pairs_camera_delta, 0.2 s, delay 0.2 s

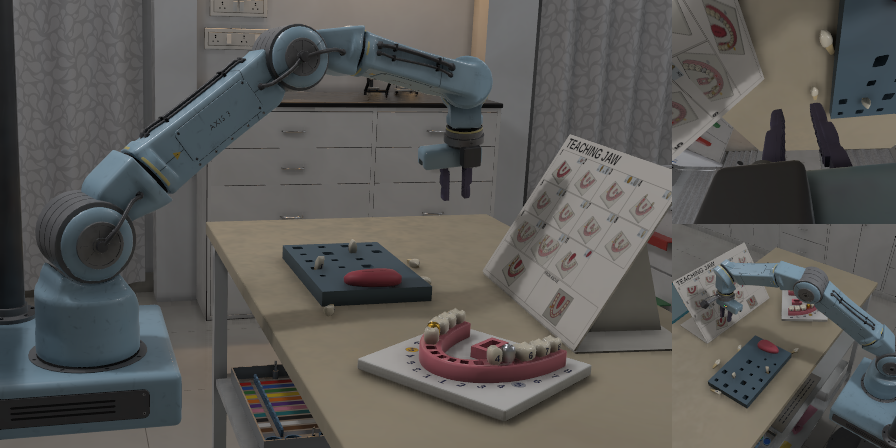R 224 -59 1709, 3 91 40, -97 12 -21, 27. Base. Camera 494, 3 -97 -23

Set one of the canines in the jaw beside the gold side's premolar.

position x=-38 y=-21 z=+53 rotation rx=+7.5 ry=-5.6 rz=+6.0 | base forward=+0 left=+0 turn_left=+0.0
